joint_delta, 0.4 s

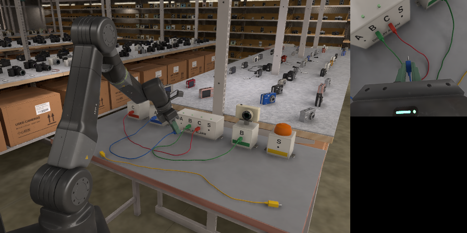R joints -43 36 90 -29 39 64, 559 289 86, 44 -1 -90, -2 -100 1, 13. Torso joints 403. Base. Camera 42 -687 570, 43 83 -35, 89 -46 0

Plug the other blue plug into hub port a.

R484526437587476280487 B500500500
